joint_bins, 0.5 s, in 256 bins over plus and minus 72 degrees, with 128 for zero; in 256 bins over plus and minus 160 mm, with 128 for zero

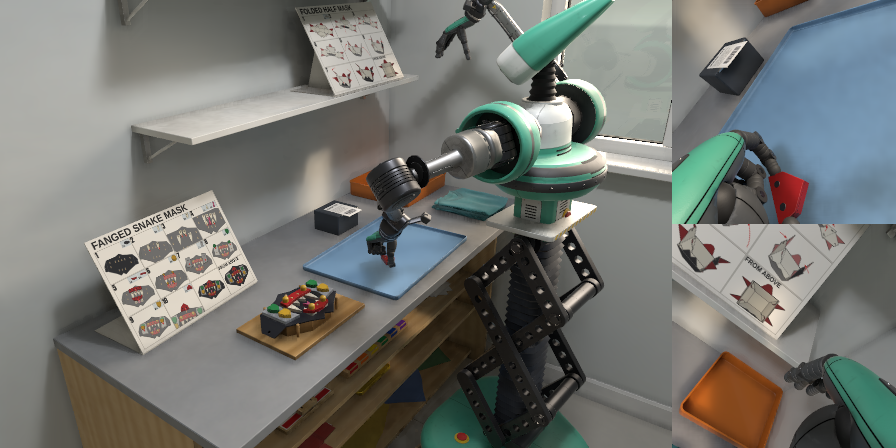R joints 106 53 -53 80 -104 104 -164, 509 -333 569, 0 0 -100, 99 10 0, 96, tips 15 -12 123, 21 106 124, 4 106 125, -13 107 122, -28 104 102. L joints 70 79 -115 126 17 -30 62, 341 224 27, 0 -1 -100, -90 45 -1, 25, tips 16 -20 107, 18 -75 108, 6 -44 64, -10 -41 57, -21 -40 52. Torso joints 351. Base. Camera -637 1414 827, 65 -65 -40, -71 -70 -2

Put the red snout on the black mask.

128 128 128 128 128 128 128 255 128 128 128 128 128 128 128 128 128 128 128 128 128 128 128 130 144 135 138 132 113 143 26 128 128 128 128 128 128 128 127 127 128 126 127 128 127 127 128 128 128 128
